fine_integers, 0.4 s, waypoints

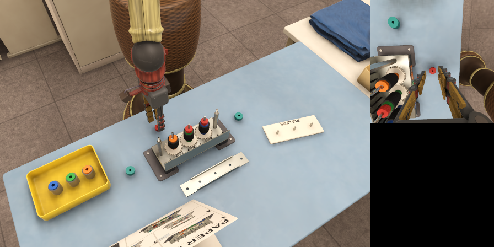R 554 -32 49, 0 0 -100, -92 -40 0, 35. Base. Camera 1100 -4 817, -56 6 -82, 12 99 0
55437,-3217,4859,26285,-17146,29,3533,0,0,0

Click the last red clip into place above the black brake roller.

55469,-3167,3017,26284,-17141,16,3531,-1,-1,0
